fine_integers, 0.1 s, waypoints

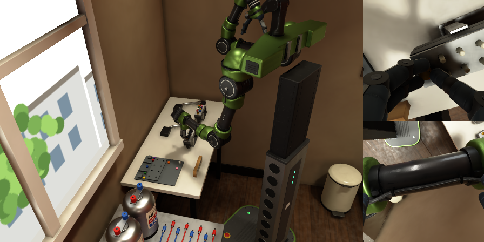R 276 -197 1626, 0 0 -100, 100 0 0, 126, tips 0 -75 146, 12 74 147, -12 74 147. L 525 126 953, 0 4 -100, 3 -100 -4, 3, tips 0 16 144, 12 -2 145, -12 -6 146. Base. Camera -663 1274 2261, 60 -56 -58, -71 -70 -5
27565,-19701,162588,-22198,-22195,34,12610,0,-7484,14559,1151,7361,14675,-1152,7362,14675,52520,12579,95344,-31041,-426,20,280,0,1614,14434,1151,-171,14547,-1151,-581,14614,0,0,0

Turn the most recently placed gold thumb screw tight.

27505,-19725,162597,-22206,-22192,31,12610,0,-7483,14560,1152,7360,14675,-1152,7360,14675,52526,12464,95313,-30435,6728,-46,0,0,1314,14334,1151,29,14447,-1152,-281,14514,15,-6,-5
